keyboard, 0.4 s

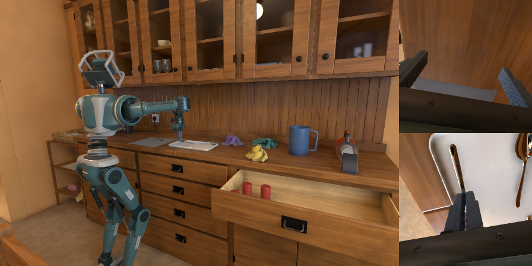R -156 357 1568, 0 100 -1, 53 0 85, 5. L -633 295 1885, 1 100 0, 54 -1 84, 110. Base. Camera 599, -1 20 98, 100 3 0

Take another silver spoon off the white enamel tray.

R> a50 r1 w54 x1
